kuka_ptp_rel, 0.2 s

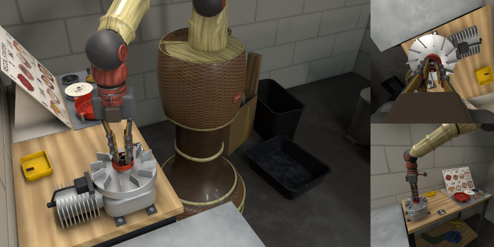R joints 70 39 22 55 0 64 -25, 286 -706 155, 0 1 -100, -71 -71 -1, 18. Torso joints 245. Base. Camera 831 -1110 718, -52 62 -58, 77 64 0

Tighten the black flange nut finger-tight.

PTP_REL {A1 -0.07, A2 -0.06, A3 -0.02, A4 0.17, A5 -0.15, A6 -0.22, A7 23.14}
GRIP(9.2)
